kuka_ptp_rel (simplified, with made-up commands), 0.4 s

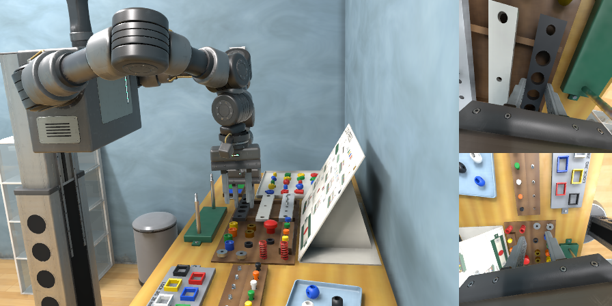R joints 105 33 -115 104 -71 9 60, 522 -251 171, 0 0 -100, -98 -18 0, 38. L joints 93 8 -126 97 -55 -2 -92, 481 97 26, 0 0 -100, -100 1 0, 38. Torso joints 729. Base. Camera 687 -1191 502, -18 96 -23, 98 17 -6

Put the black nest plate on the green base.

R: PTP_REL {A1 0.00, A2 0.07, A3 0.00, A4 0.07, A5 0.02, A6 -0.03, A7 0.00}
L: PTP_REL {A1 2.22, A2 -0.29, A3 1.53, A4 1.97, A5 -1.57, A6 1.26, A7 2.04}
L: GRIP(0.0)
